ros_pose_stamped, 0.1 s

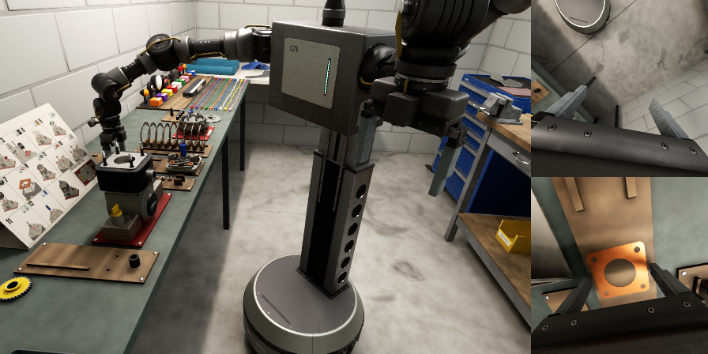R 558 -574 848, 0 0 -100, -66 -75 0, 102. L 440 485 1226, 0 0 -100, 0 100 0, 110. Base. Camera 866 689 1442, -57 -66 -49, -77 63 5
right_pose: {position: {x: 0.5581, y: -0.5741, z: 0.8477}, orientation: {x: -0.935, y: 0.355, z: 0.000, w: 0.000}}
right_gripper: {position: 0.1018}
left_pose: {position: {x: 0.4396, y: 0.4853, z: 1.2261}, orientation: {x: 0.000, y: -1.000, z: 0.000, w: 0.000}}
left_gripper: {position: 0.1100}
base: {forward: 0.0000, left: 0.0000, turn_left: 0.000}

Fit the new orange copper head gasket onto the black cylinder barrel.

right_pose: {position: {x: 0.5580, y: -0.5741, z: 0.8408}, orientation: {x: -0.936, y: 0.351, z: 0.000, w: 0.000}}
left_pose: {position: {x: 0.4393, y: 0.4855, z: 1.2262}, orientation: {x: 0.000, y: -1.000, z: 0.000, w: 0.000}}
base: {forward: 0.0002, left: 0.0000, turn_left: 0.000}
